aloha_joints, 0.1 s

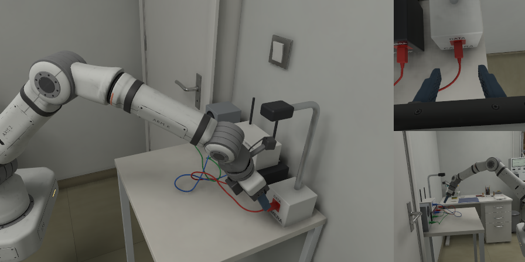R joints 23 39 72 26 45 -52, 763 -224 97, 51 13 -85, 25 -97 0, 57. Torso joints 384. Camera 476 -758 605, 19 85 -48, 98 -19 4
[0.404, 0.688, 1.262, 0.460, 0.792, -0.915, 0.52, 0.384]

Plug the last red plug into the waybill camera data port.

[0.450, 0.580, 1.376, 0.485, 0.810, -0.982, 0.84, 0.384]
